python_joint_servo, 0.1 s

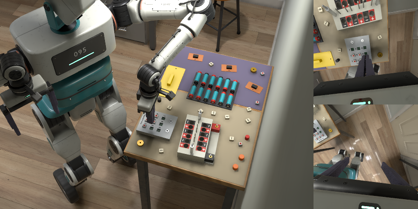R joints 128 63 -84 131 -49 107 -105, 259 -240 293, 0 0 -100, 0 -100 0, 128. L joints 112 37 -115 123 98 -71 115, 359 138 85, 0 0 -100, 57 -82 0, 3. Torso joints 350. Base. Camera 1114 -363 1384, -49 35 -80, 59 80 -2
right.servo_j([2.232, 1.106, -1.459, 2.289, -0.859, 1.870, -1.829])
right.gripper.move(0.128)
left.servo_j([1.946, 0.653, -2.015, 2.145, 1.718, -1.241, 2.003])
left.gripper.move(0.003)
torso.move(0.350)
base.move(0.000, 0.000, 0.000)

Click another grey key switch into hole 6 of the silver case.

left.servo_j([1.916, 0.649, -2.034, 2.145, 1.677, -1.219, 2.015])
left.gripper.move(0.000)
